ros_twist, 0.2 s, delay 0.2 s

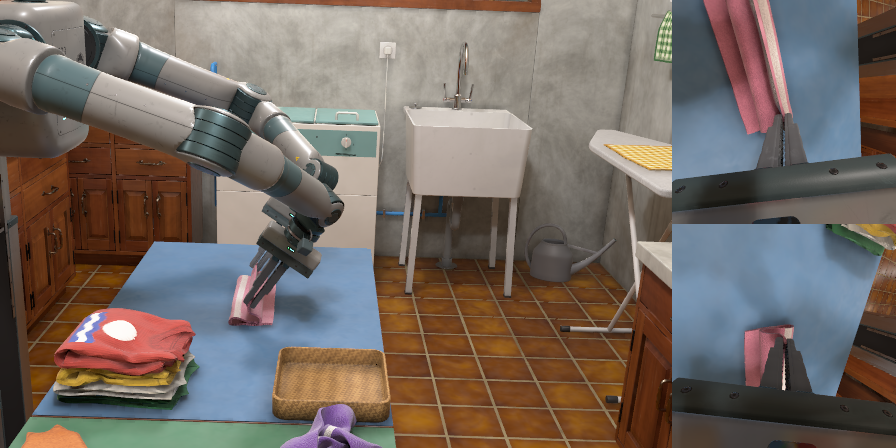R 515 -95 834, -55 5 -83, -83 2 55, 5. L 501 123 834, -55 -5 -83, -83 2 55, 4. Base. Camera 689 -1603 1476, 0 96 -30, 100 1 3

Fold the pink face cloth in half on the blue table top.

right_twist: {linear: {x: -0.082, y: -0.002, z: 0.063}, angular: {x: 0.02, y: -0.40, z: 0.00}}
right_gripper: {position: 0.007}
left_twist: {linear: {x: -0.086, y: -0.004, z: 0.060}, angular: {x: 0.00, y: -0.40, z: 0.00}}
left_gripper: {position: 0.000}
cmd_vel: {linear: {x: 0.000, y: 0.000}, angular: {z: 0.00}}
